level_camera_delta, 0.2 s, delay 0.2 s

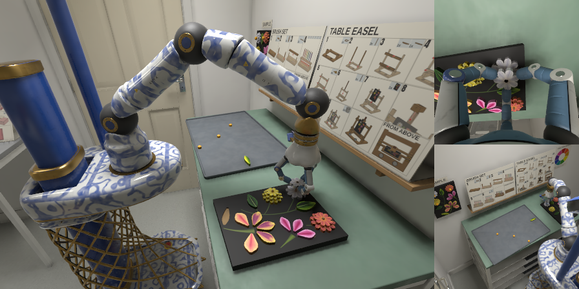R 216 419 480, -1 100 1, 90 1 -44, 36, tips 0 -25 132, 23 13 131, -23 13 131. Base. Camera 470, -3 49 87, 100 6 0

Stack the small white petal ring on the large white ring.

R502505497500500499485t500510494i484493492m516493492 B500500500
